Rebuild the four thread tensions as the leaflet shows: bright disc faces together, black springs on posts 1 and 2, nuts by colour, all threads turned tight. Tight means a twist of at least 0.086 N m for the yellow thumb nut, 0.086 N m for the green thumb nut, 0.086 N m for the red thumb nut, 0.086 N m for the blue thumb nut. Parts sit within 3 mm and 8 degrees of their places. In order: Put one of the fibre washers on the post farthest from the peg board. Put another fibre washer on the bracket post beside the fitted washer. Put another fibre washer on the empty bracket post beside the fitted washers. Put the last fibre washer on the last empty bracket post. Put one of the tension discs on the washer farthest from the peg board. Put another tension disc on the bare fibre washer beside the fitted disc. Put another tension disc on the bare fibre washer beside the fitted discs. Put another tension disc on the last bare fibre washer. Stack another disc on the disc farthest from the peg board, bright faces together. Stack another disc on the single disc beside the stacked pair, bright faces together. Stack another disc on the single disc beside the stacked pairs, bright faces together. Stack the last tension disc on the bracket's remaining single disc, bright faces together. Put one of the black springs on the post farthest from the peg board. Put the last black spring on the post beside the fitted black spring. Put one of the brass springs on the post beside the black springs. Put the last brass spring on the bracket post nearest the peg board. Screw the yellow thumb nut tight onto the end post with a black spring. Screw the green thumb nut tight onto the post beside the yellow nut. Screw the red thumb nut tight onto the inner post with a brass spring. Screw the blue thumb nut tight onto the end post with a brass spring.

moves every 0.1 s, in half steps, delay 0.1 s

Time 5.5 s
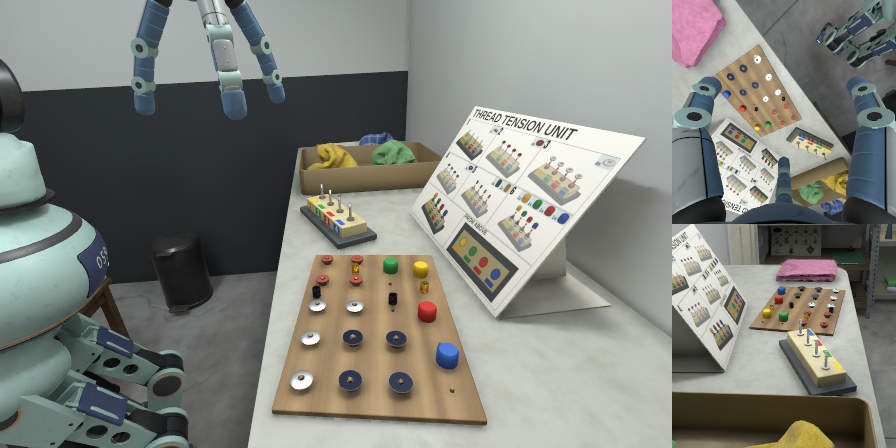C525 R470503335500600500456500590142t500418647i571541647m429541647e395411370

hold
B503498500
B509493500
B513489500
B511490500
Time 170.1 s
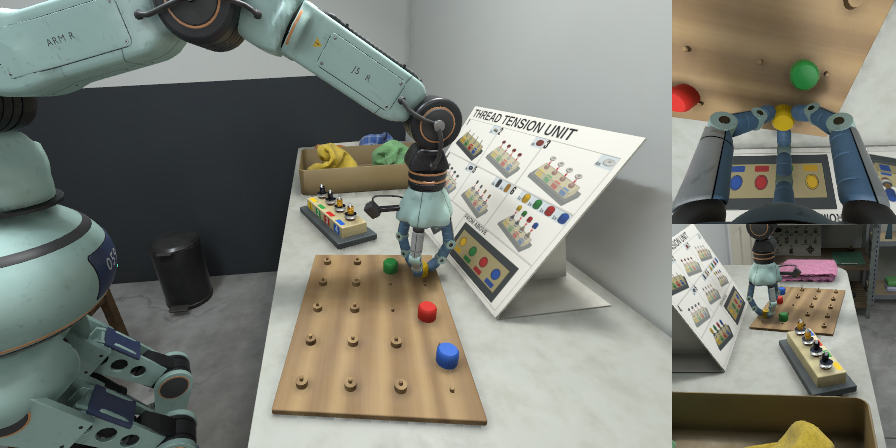C525 R535580373500600499542501591022t500481646i516509646m483510646e458476375

R508470524503476499500m511493495
R507472549502456501500
R498468582500438500500
R483466605500428500500t500509497i489494495m512492494
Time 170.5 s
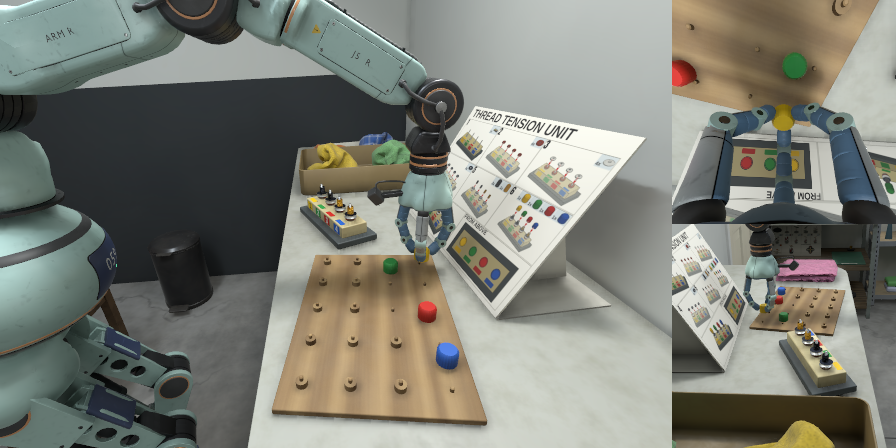C525 R536573379500600501525499597022t500481646i516509646m483510646e457473377

R468468615500424500500t500511496i487493494m513491493
R458470615500424500500t500512495i486492493m515490492
R451470616500424500500t500513494i485491492m516490491
R446472612499426502500
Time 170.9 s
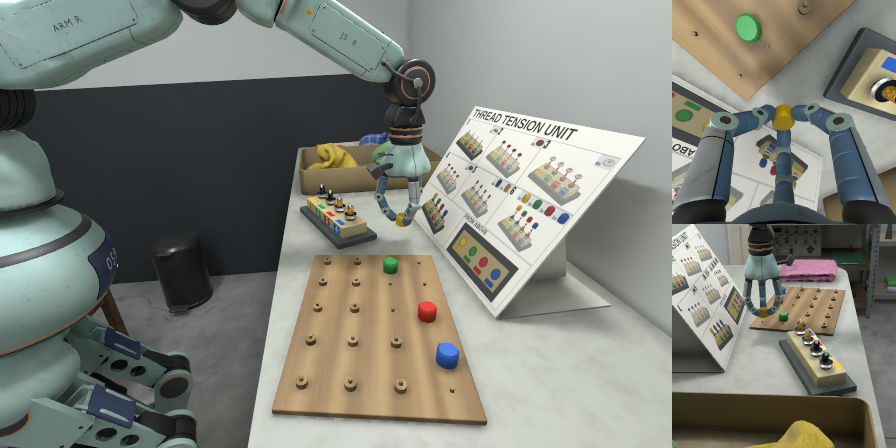C525 R530566403500600500468500595022t500481646i515509646m483509646e453465390

R440472611499426502500
R432474608502424501500
R428476604502424501500
R424480599502426501500
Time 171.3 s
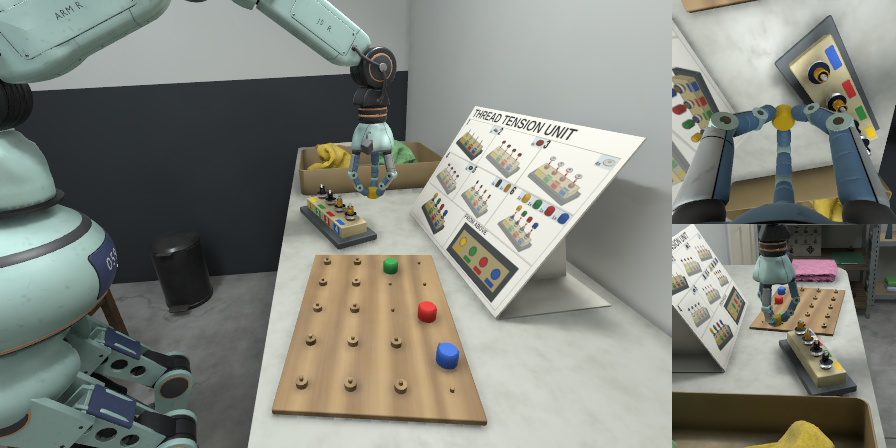C525 R516560428500600500421500562021t500481646i515509646m483509646e444455402

R417482594502426501500
R413486582500424500500
R415494564500424500500
R428504542501432503500
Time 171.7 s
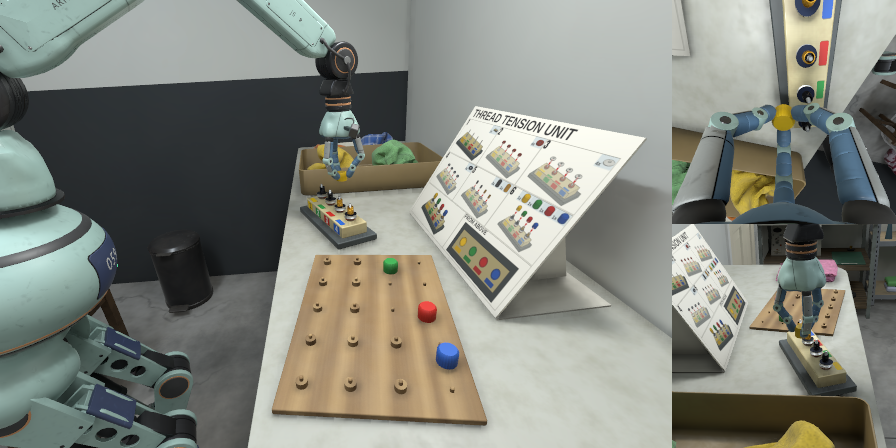C525 R498556448500600500400500508021t500481646i515509646m483509646e435446411

R456512517501450503500
R478514505500468500500
R491510499500488500500
R498504499
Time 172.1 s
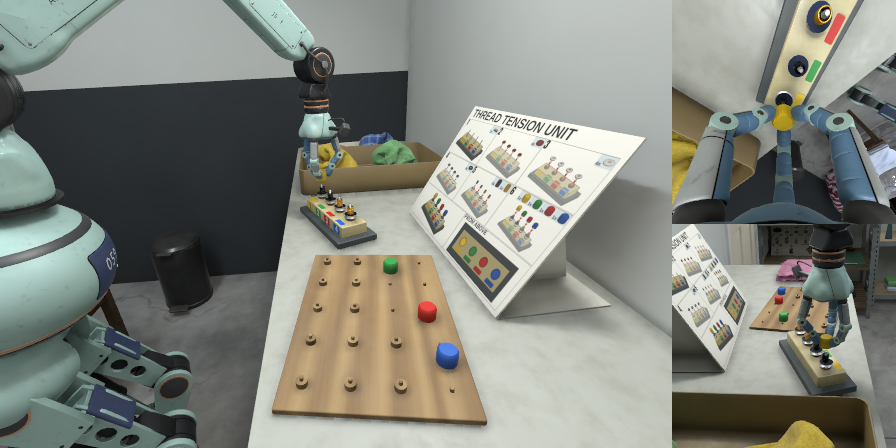C525 R487558454500600500405500468021t500481646i515509646m483509646e430443414

hold
hold
hold
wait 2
R503502499
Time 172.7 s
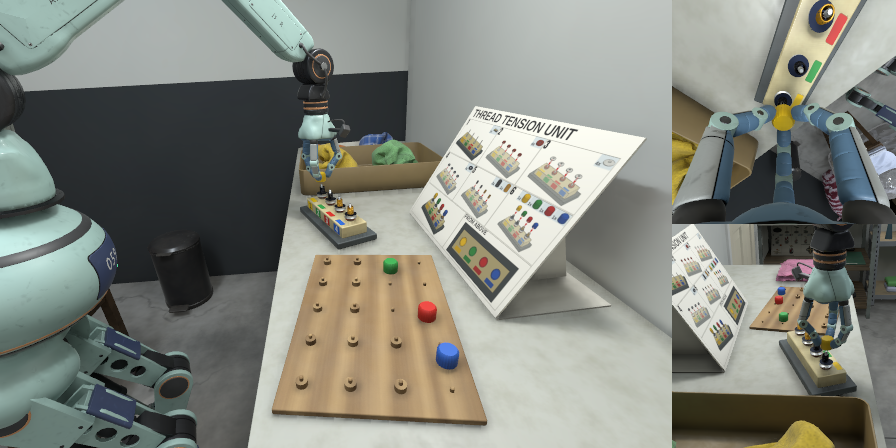C525 R487559454500600500405500468021t500481646i515509646m483509646e430443414

R506504501
R504506500
R502508501
R500510500
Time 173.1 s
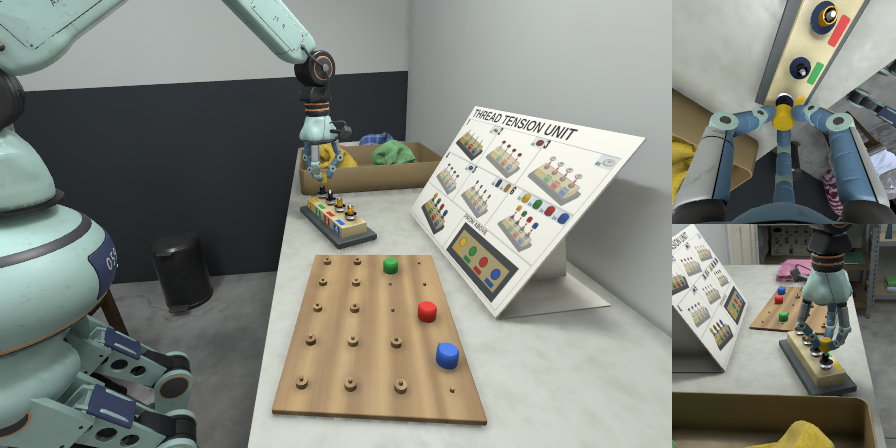C525 R488560454500600500405500468021t500481646i515509646m483509646e431444415

R499510502500506500500
R499506502500548500500
R500502500500592500500i486490492m515489491
R500500500500612500500
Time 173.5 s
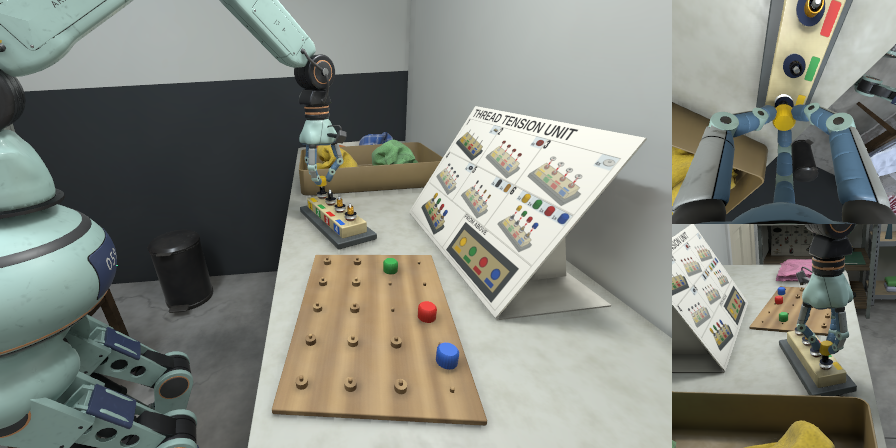C525 R487561454500600500400500492021t500482646i516509646m484510646e431445415

R500500500500618500500
R500500500500616500500
R500500500500616500500
R500500500500616500500
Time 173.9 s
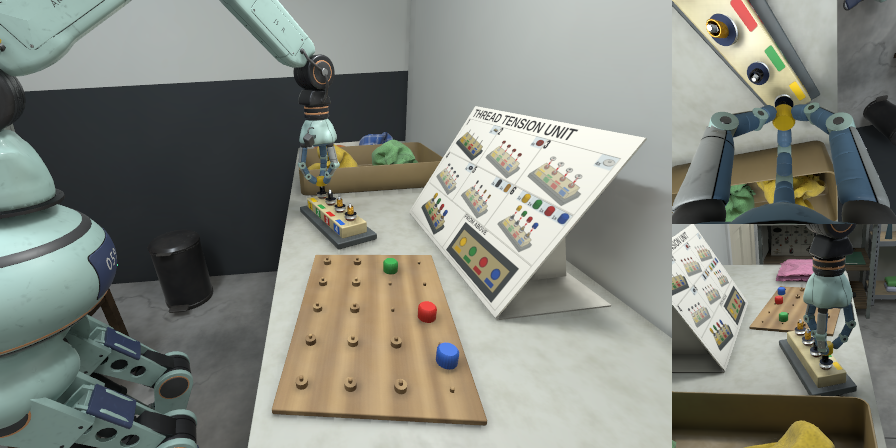C525 R487561454500600500431500572021t500482646i516509646m484510646e431445415

R500500500500616500500
R502500501500616500500
R502500501500614500500
R500500500500616500500
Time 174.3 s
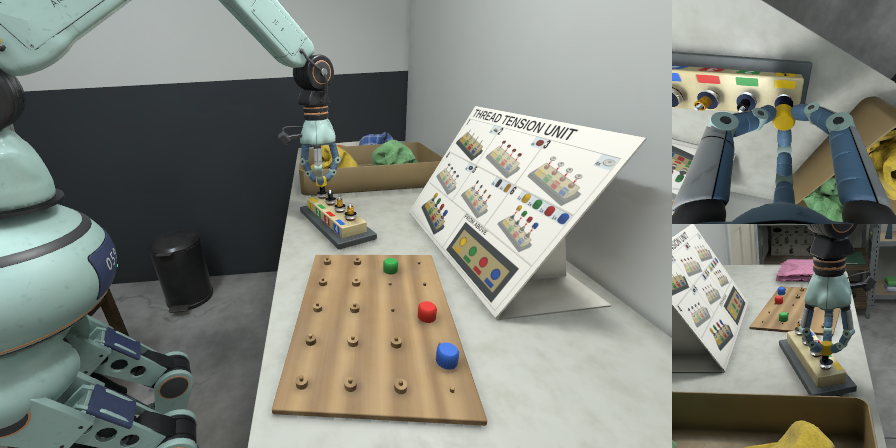C525 R487561454500600500511500599021t500481646i516508646m484510646e431444415

R500500500502618501500
R502500501502616501500
R502500501500616500500i485491491m514488491
R502500501500616500500
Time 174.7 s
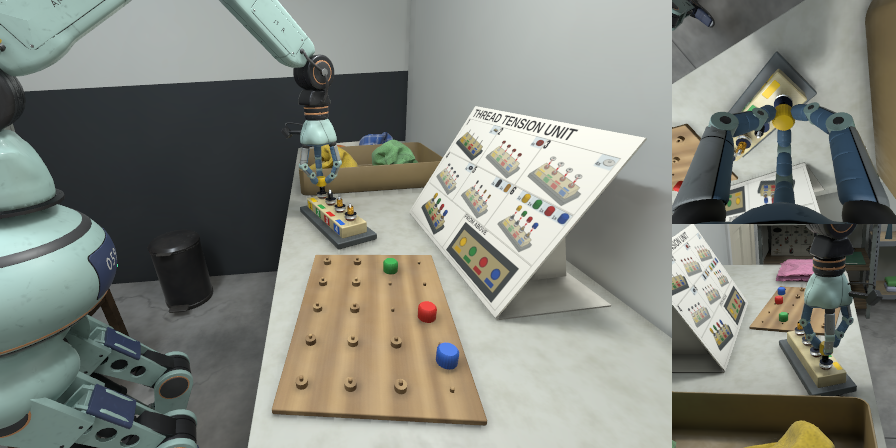C525 R487561454500600500584500554021t500481646i516508646m484510646e431445415

R502500501500618500500
R502500501500616500500
R500500500500616500500
R500500500500618500500
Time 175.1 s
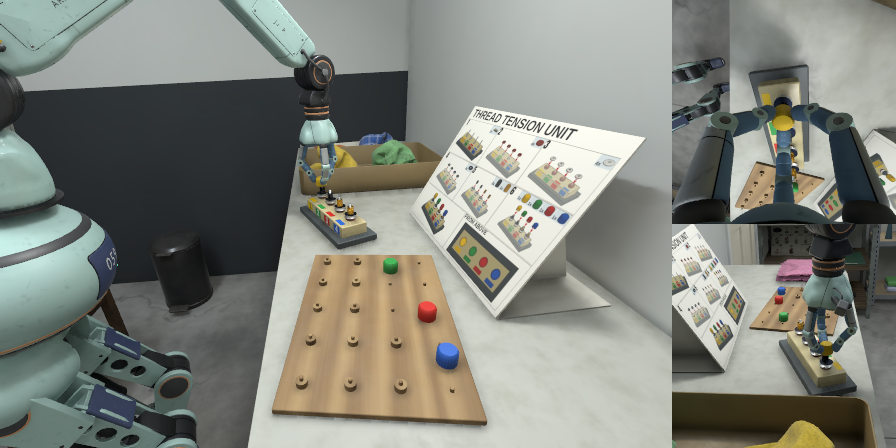C525 R487562454500600500595500468021t500481646i516508646m483509646e431445415

R502500501500616500500
R502500501500616500500
R502500501498616499500
R500500500498616499500
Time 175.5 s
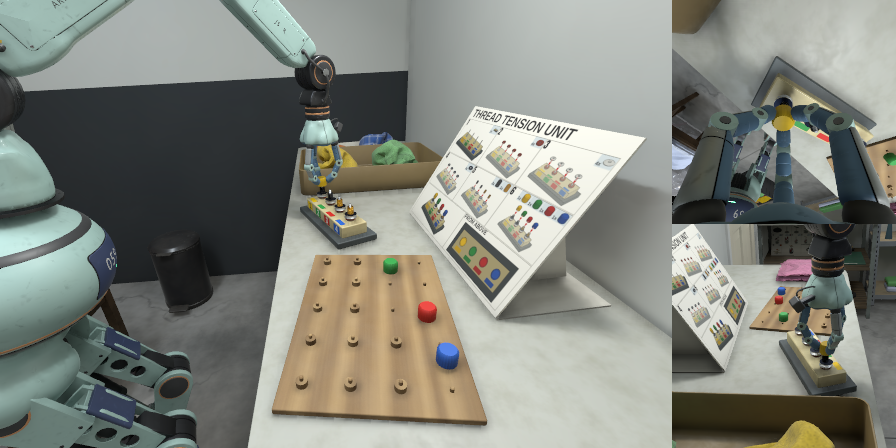C525 R488562454500600500537500407021t500481646i515509646m483509646e431445415

R500500500500618500500
R502500501500616500500
R502500501498608499500
R502500501498568499500
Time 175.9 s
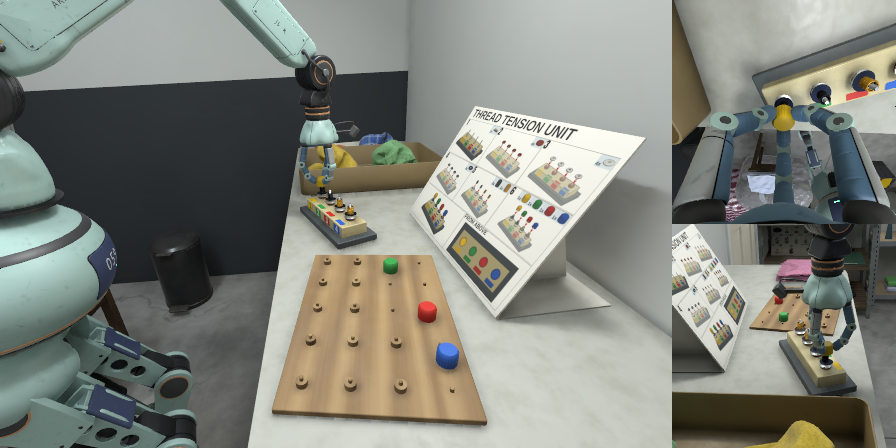C525 R488562454499600500452500412021t500482646i515509646m483509646e431445415

R502500501500524500500
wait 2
Rt500506497i493495496m508494496
Rt500501500i499500500m501500500
Rt500498500i502501500m498501500
R500500500500488500500t500496500i503501500m497501500
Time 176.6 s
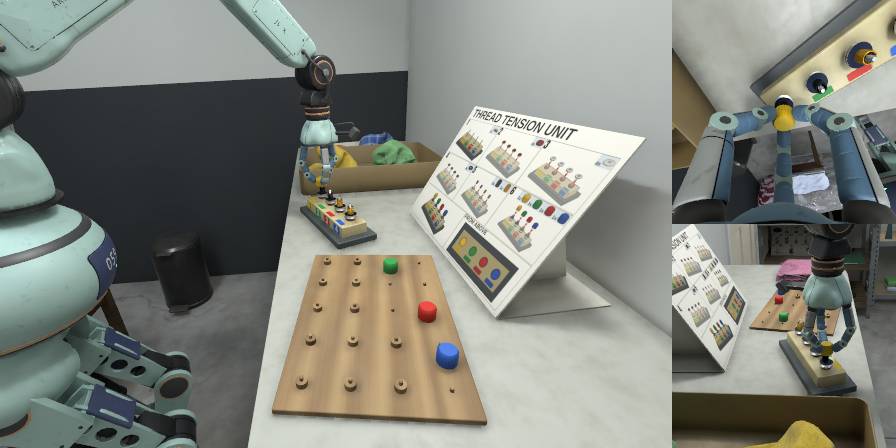C525 R488562454499600500435500424023t500481646i516510646m482510647e431445415

R500502500500448500500t500497500
R500500500500408500500
R500500500500388500500i502501500
R500500500501384498500t500499500
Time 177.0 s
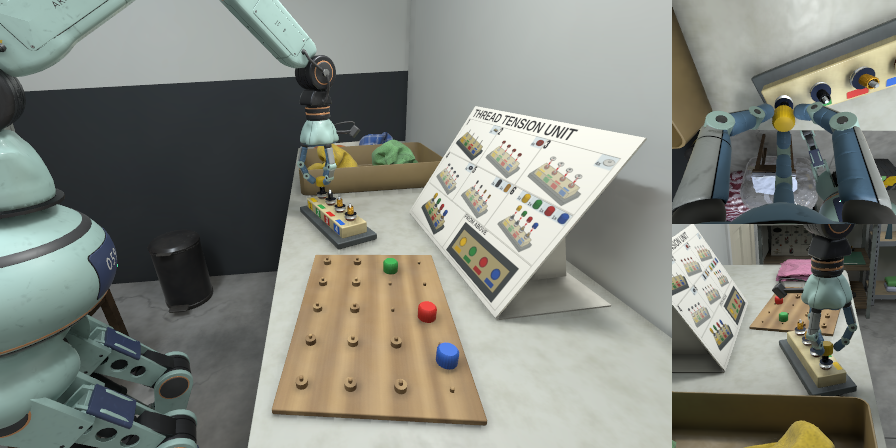C525 R488562454500600500478500403029t500478646i519511646m479511647e431445415

R499500502501384498500
R499498502500382500500t500499501
R500500500500384500500t500499501m500501500
R500500500500382500500i501500500
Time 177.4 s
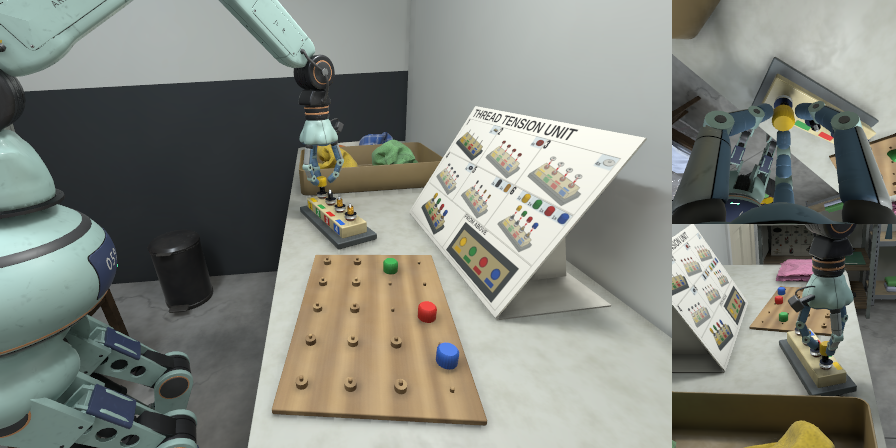C525 R488561454500600500552500415031t500477646i520512646m479511647e431445415

R500500500500384500500
R500500500500384500500
R500500500500382500500
R500498500500384500500
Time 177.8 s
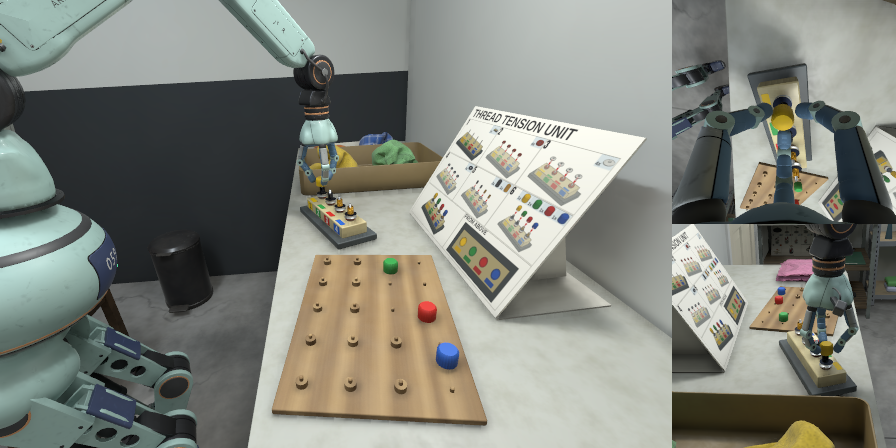C525 R488562454501600500599499487032t500476647i521512646m479512647e431445415

R500498500500382500500
R500500500500382500500
R500500500500382500500
R500500500500382500500
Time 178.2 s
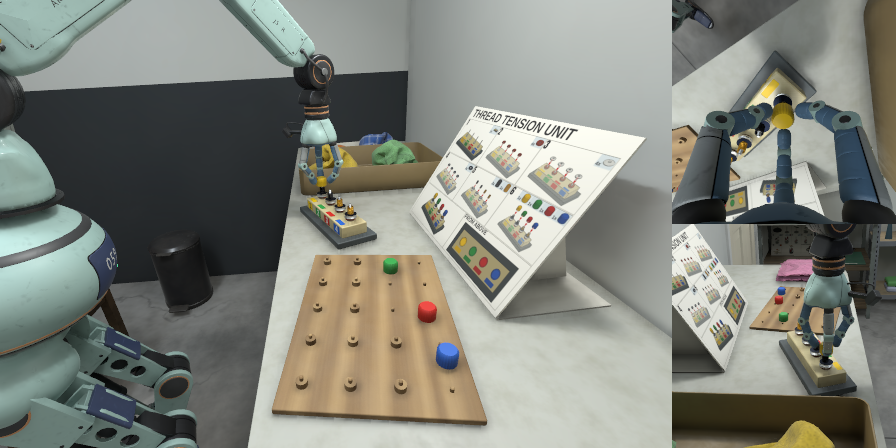C525 R488561454501600501564499577032t500476647i521512646m479512647e431445415

R500500500500384500500
R500500500500386500500
R500500500500384500500
R500500500498382499500
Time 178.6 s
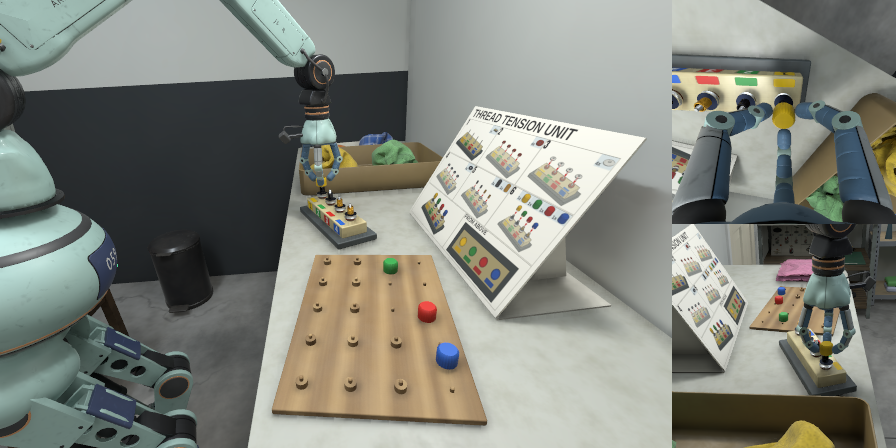C525 R488561454500600501493499600032t500476647i521512646m479512647e431445415

R500498500498382499500
R499498502500384500500
R500500500500384500500
R500500500500384500500
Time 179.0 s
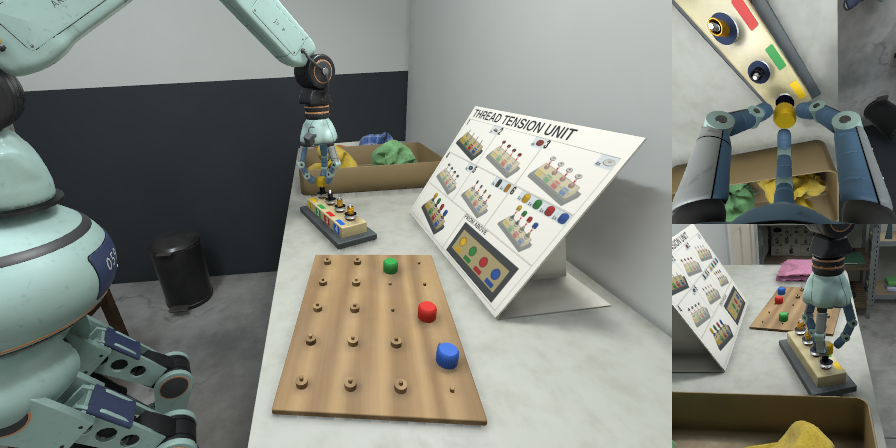C525 R487561455500600500417500556032t500476647i521512646m479512647e431445415

R500500500500382500500
R500500500500390500500
R500500500500434500500
R500500500500476500500
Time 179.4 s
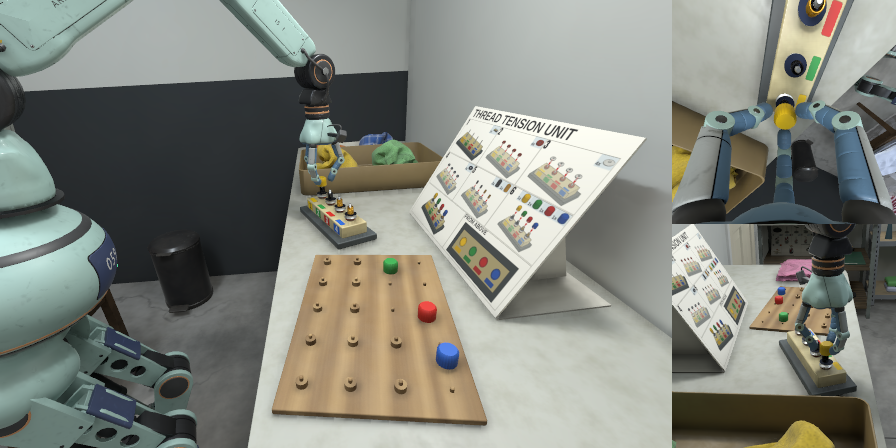C525 R488561454500600500404500474032t500476647i521512646m479512647e431445415

hold
hold
Rt500506500i496498500m504497500
hold
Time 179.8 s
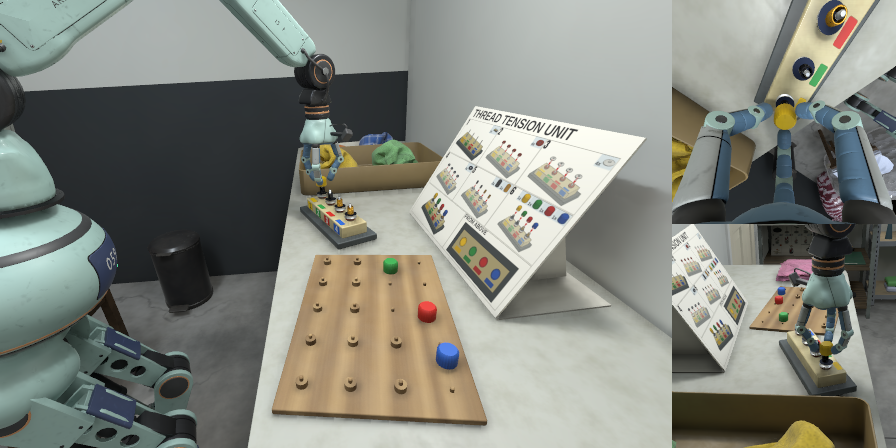C525 R488561454500600500407500463032t500477647i521512646m480512647e431445415

R500500500500502500500t500506500i496498500m504497500
Ri500501500
Rt500505497i494497497m507496496
R500500500500508500500t500510495i488493494m513493493
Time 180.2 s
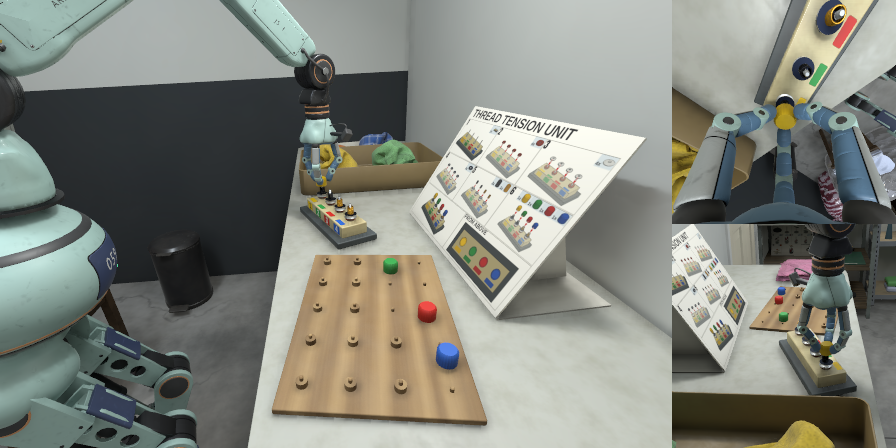C525 R488561455500600500407500464024t500482647i518511646m483510647e431445415

R500500500500550500500t500512494i486492493m515492492
R500498500500592500500t500509496i489494495m511493495
R500498500500612500500t500509496i488494494m511493494
R499498502500616500500t500511495i486493493m513492493
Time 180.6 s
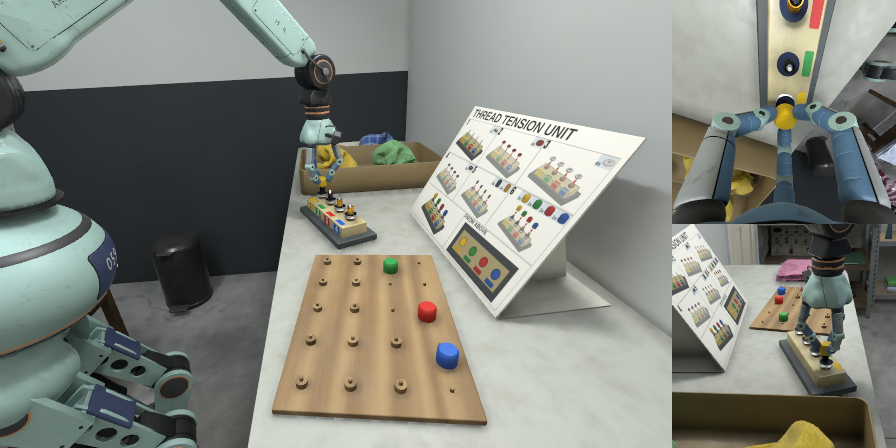C525 R488561454500600500402500521022t500482646i518510646m484510646e431445415

R499498502500618500500t500512494i484492492m514491492
R499498502500616500500t500513494m515491492
R499498502500618500500
R499498502500616500500
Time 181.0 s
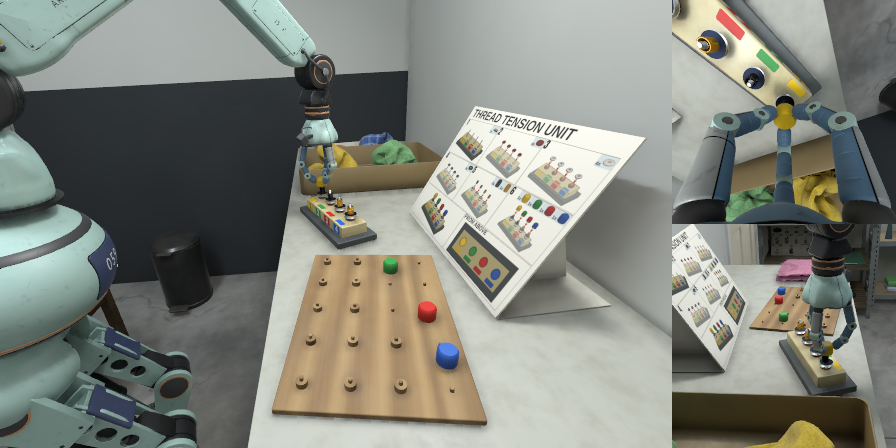C525 R488561454500600500446500584021t500482646i518509646m484509646e431445415

R501498503500616500500
R501498503500618500500
R501498503500618500500
R500498504501618498500
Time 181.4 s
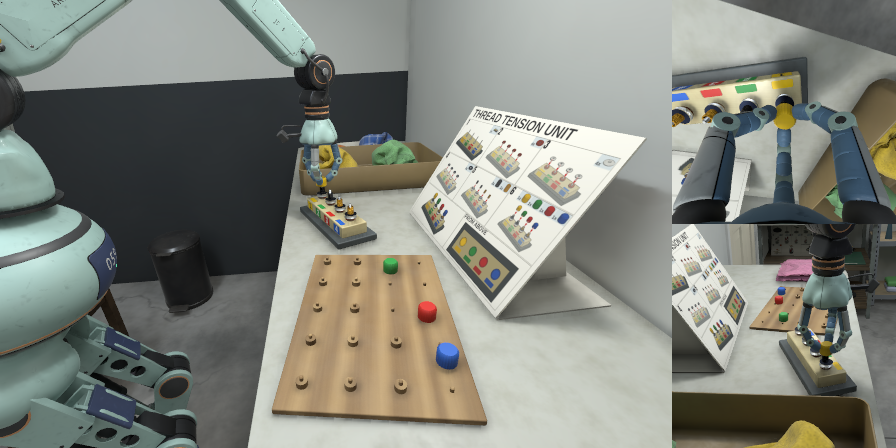C525 R487561454500600500542500591021t500482647i518509646m484509646e431445415

R502498504501616498500
R502500504500616500500
R502500504500618500500
R502498504500618500500
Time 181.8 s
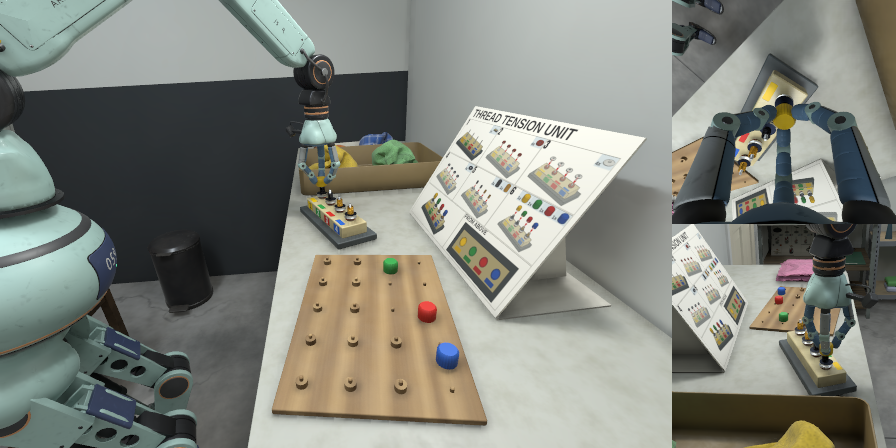C525 R487561454500600500597500524021t500482647i517509646m484509646e431445415

R502498504501616498500
R503500502501618498500
R503500502500618500500
R503498502500616500500
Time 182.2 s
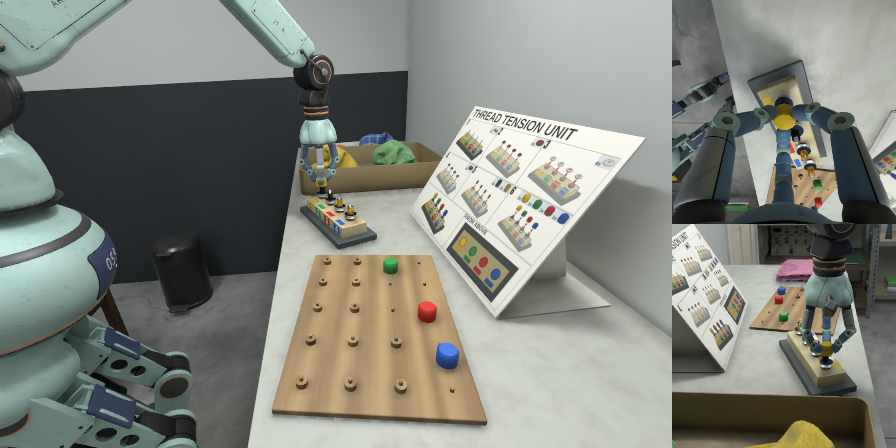C525 R487561454500600500580500440021t500482647i517509646m483509646e431445415

R503500502498616499500
R502500501498618499500
R502498501501616498500
R503500499501616498500
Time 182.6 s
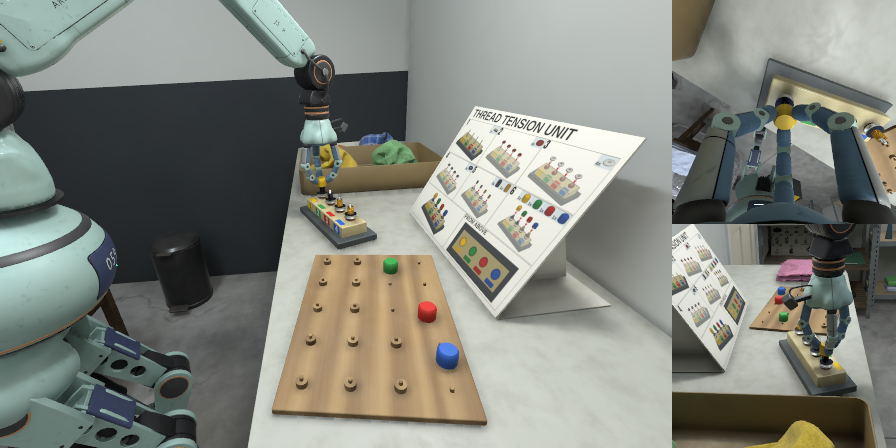C525 R487561455500600499514499401021t500482646i517509646m483509646e431445415

R503500499500616500500
R502500501500608500500
R500500500500566500500
R500498500500524500500
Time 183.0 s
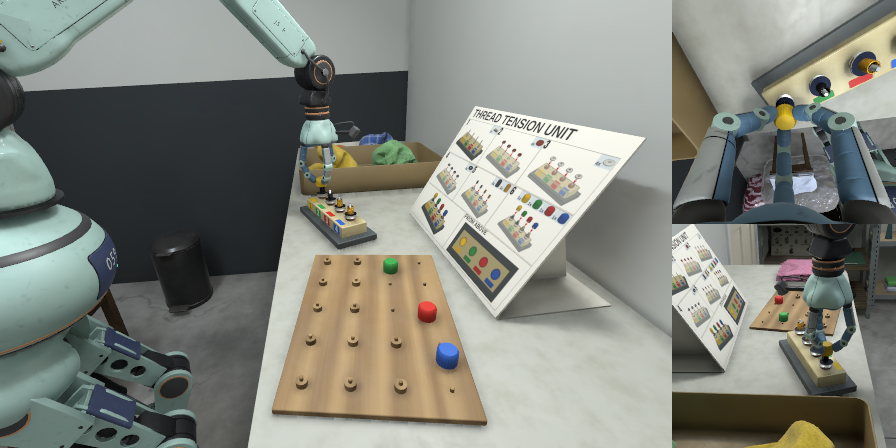C525 R487562455500600500438500422021t500483646i517510646m483510646e431445415

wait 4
Rt500506497i492496496m508495496
Rt500499500i499500500m501500500
Rt500498500i502501500m498501500
R500500500500490500500t500496500i503502500m497502500
R500500500500450500500
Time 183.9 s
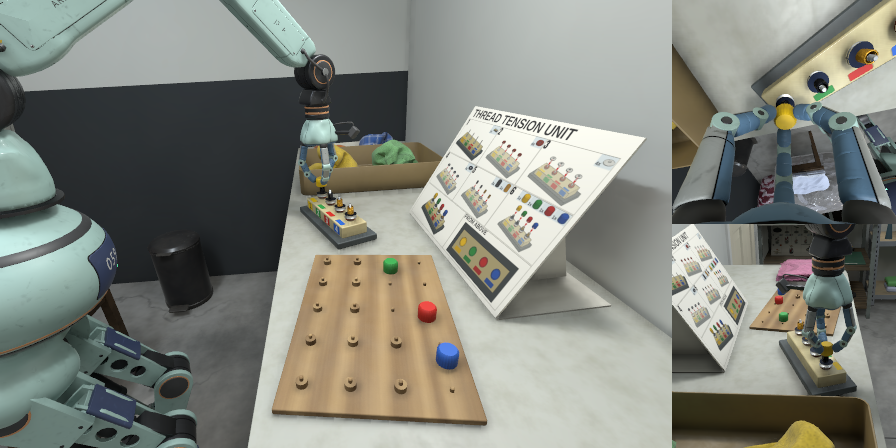C525 R487561455500600500435500424026t500480647i519511646m482511647e431445415

R500500500500408500500i502501500m498501500
R500500500500388500500t500498500i500500501
R500500500500384500500t500498500
R500500500500384500500
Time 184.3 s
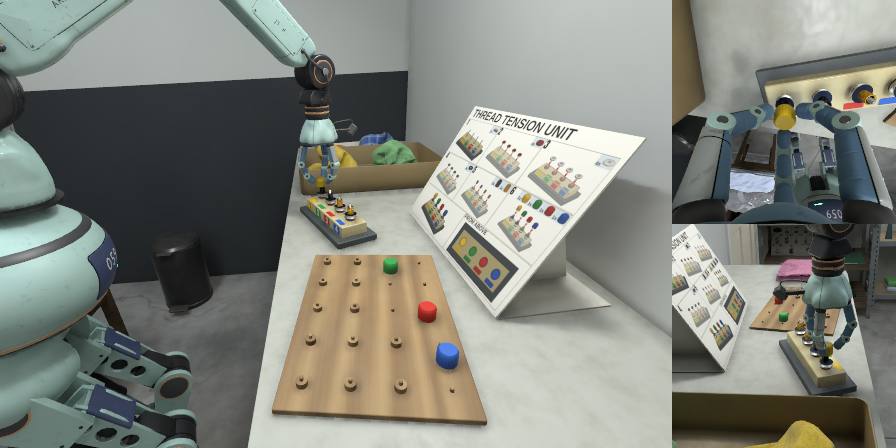C525 R488561455500600500499500400031t500477647i521512647m480512647e431445415

R500500500500384500500i500500499
R500500500500382500500i501500500
R500500500500382500500
R501500498500384500500
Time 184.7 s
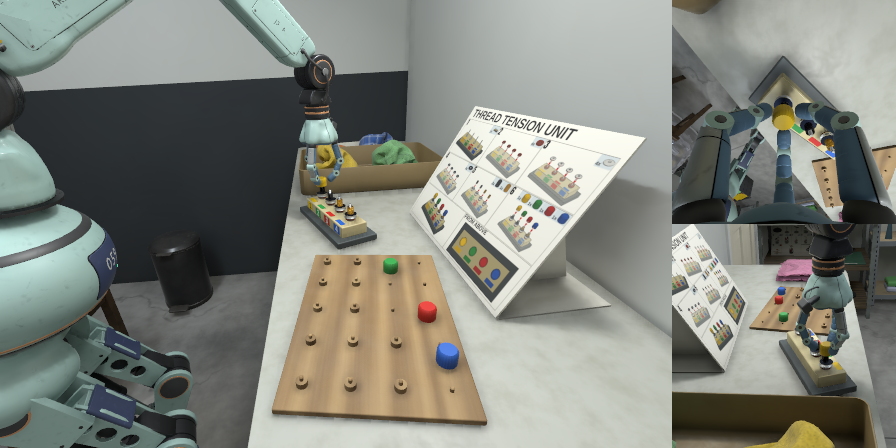C525 R488561455500600500570500428031t500476647i520512646m479512647e431445415

R501500498500386500500
R500500500502386501500
R500500500502384501500
R500500500500382500500
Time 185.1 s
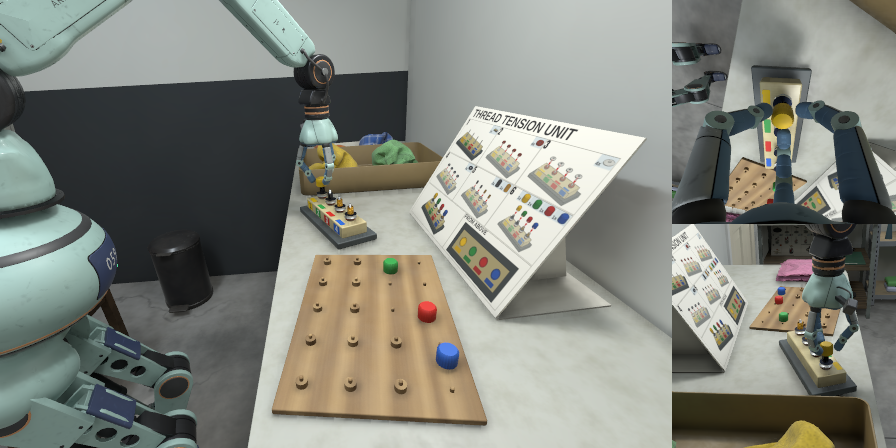C525 R488561454500600500600500508032t500476647i521512647m479512647e431445415

R500500500500382500500
R500500500500382500500
R500500500500384500500
R500498500500384500500
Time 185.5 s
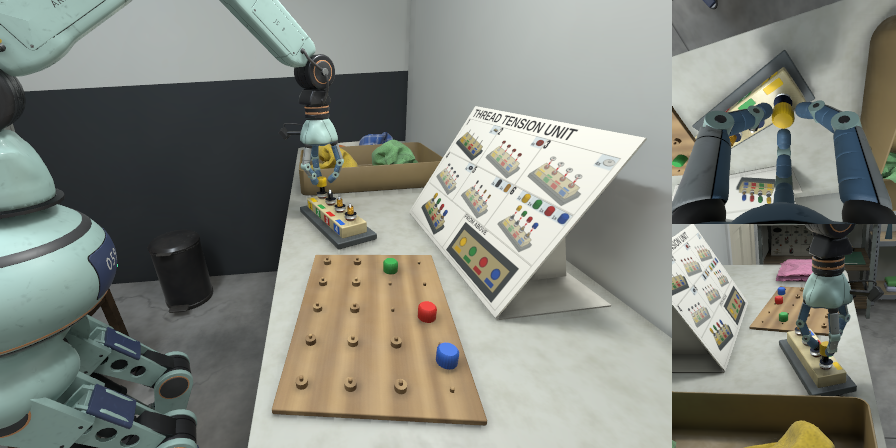C525 R488561454500600500546500589032t500476647i521512647m479512647e431445415

R500500500500384500500
R500500500500384500500
R500500500500382500500
R500500500500384500500
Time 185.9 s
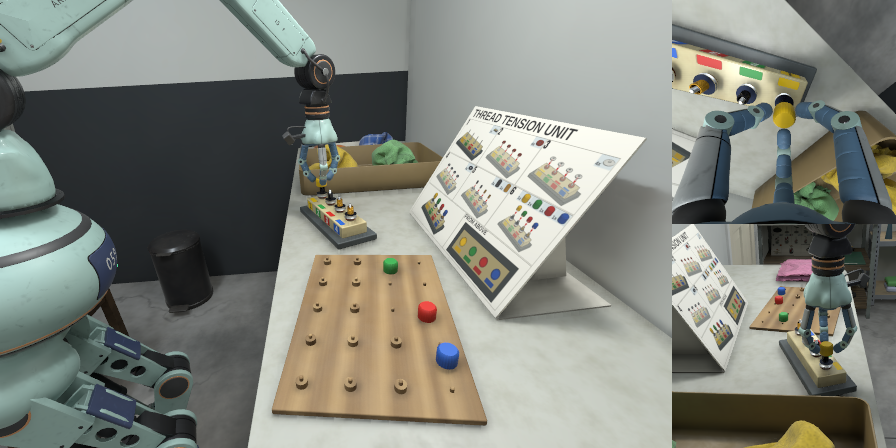C525 R488561454500600500470500595032t500476647i521512647m479512647e431445415

R500500500500384500500
R500500500500382500500
R500500500500384500500
R500500500500384500500
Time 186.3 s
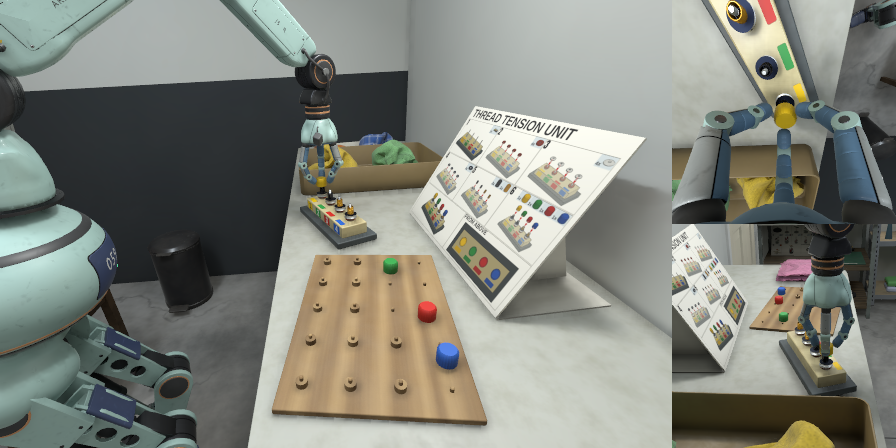C525 R488561454499600500407500537032t500476647i521512647m479512647e431445415

R500498500500390500500
R500500500500432500500
R500500500
R500500500503496499500
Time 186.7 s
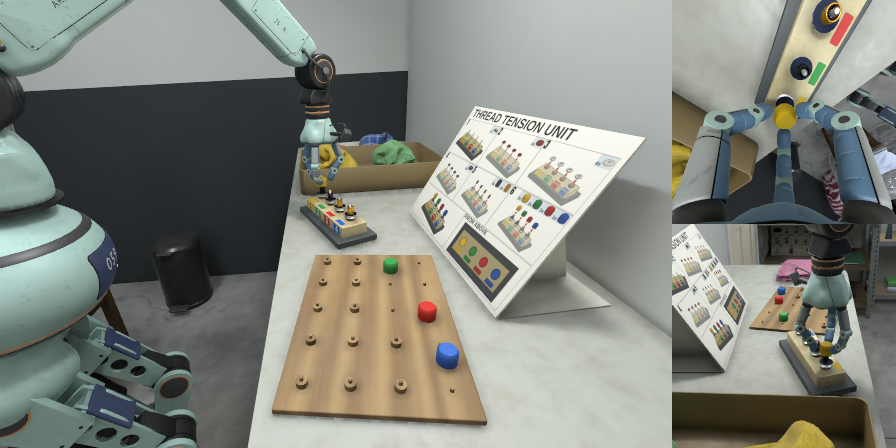C525 R488561454500600499406499466032t500476647i521512647m479512647e431445415

hold
R501500498500500500500
hold
R500500500t500505500i495497500m505497500
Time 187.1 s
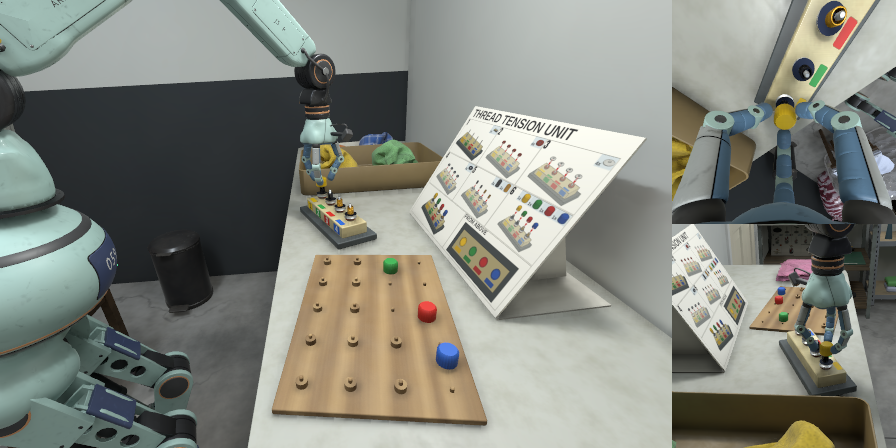C525 R488561454500600500407500464032t500476647i521512647m479512647e431445415

R500500500500502500500
Rt500505500i495497500m505497500
R500500500t500505500i499500499m500500499
Rt500503500i499500499m500500499
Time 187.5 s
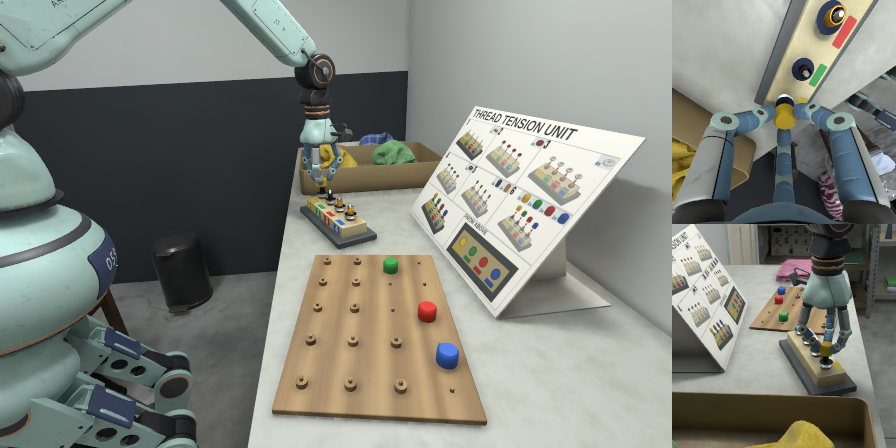C525 R488561454500600500407500464024t500481647i518510648m481511648e431445415

Rt500504498i491496496m509495496
R500500500500510500500t500508495i485492493m516491493
R500500500500550500500
R500500500500592500500t500508496m514492494
R500500500500610500500t500509496i485493493m514492493
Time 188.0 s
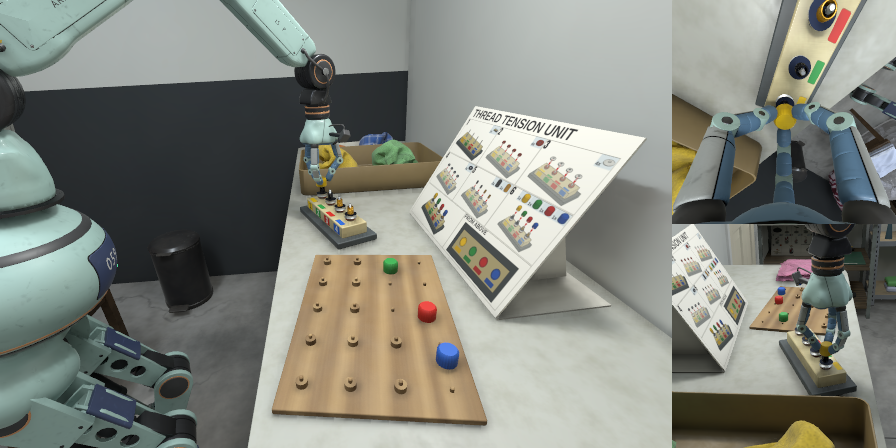C525 R488561454500600500401500490022t500482646i517509647m483510647e431445415

R500500500500616500500t500510495i483493492m515491492
R500500500500618500500t500511495i482492491m517491491
R502500501500616500500t500512495i481491491m518490491
R502500501500616500500m517490491
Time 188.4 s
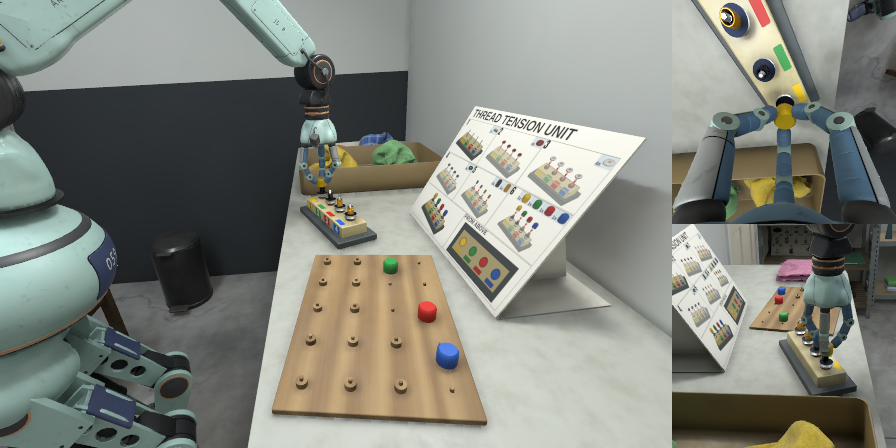C525 R488561454500600500429500570021t500483646i517508647m483510647e431445415

R502500501500618500500i481492490
R502500501500616500500
R502500501500618500500
R502500501500616500500
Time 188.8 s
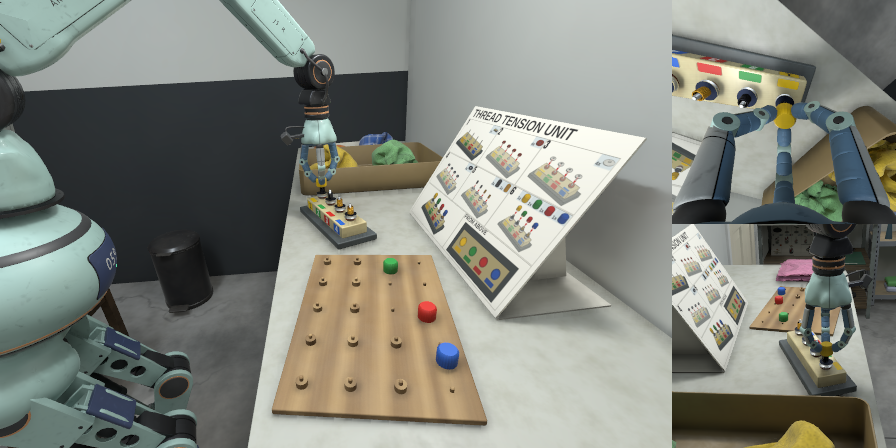C525 R487561454500600500499500600021t500482646i518508647m484510647e431445415

R503500502500618500500
R503500502500618500500t500513494i480493491
R503500502500616500500
R503500502500618500500
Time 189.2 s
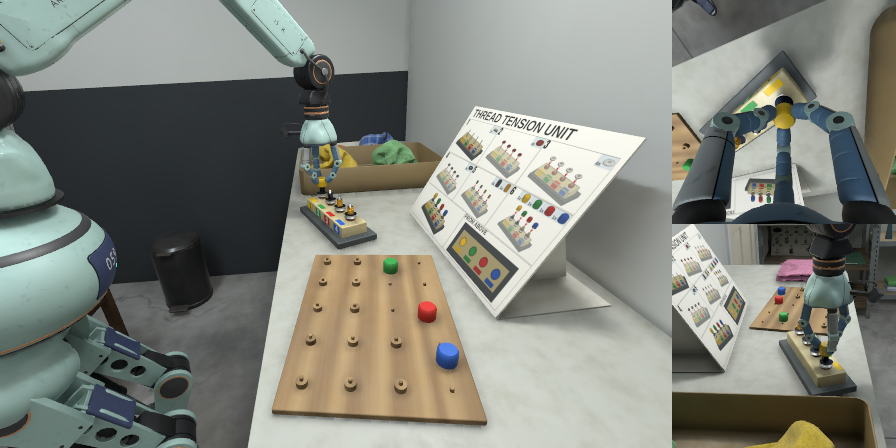C525 R487561454500600500577500564021t500482647i518508647m484509646e431445415

R503500499500616500500
R503500499501616498500
R503500499501618498500
R503500499500618500500
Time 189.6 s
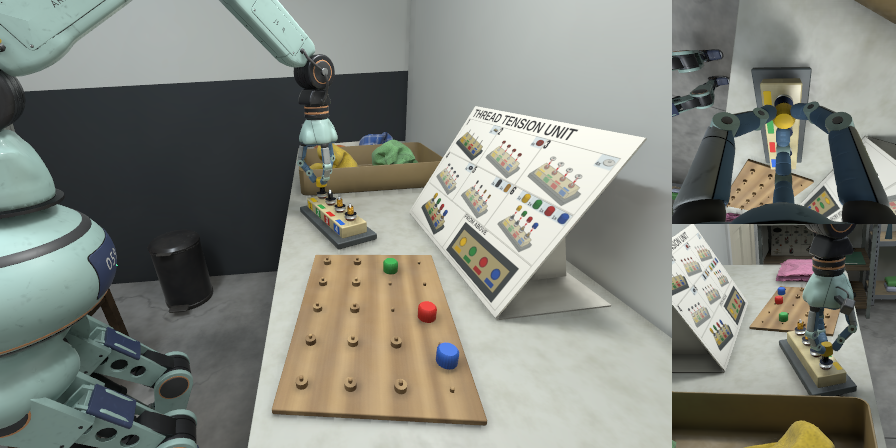C525 R487561454500600500595500469021t500482647i517508647m483508647e431445415

R503500499500618500500
R503500499500618500500
R503500499500616500500
R503500499500618500500
